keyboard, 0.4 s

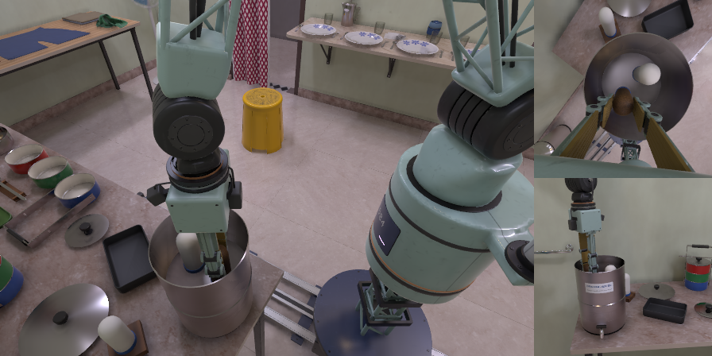R -102 539 324, 0 100 0, -2 0 100, 46. Camera 799, 0 69 72, 100 0 0

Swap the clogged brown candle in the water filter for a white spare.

> r29 x9
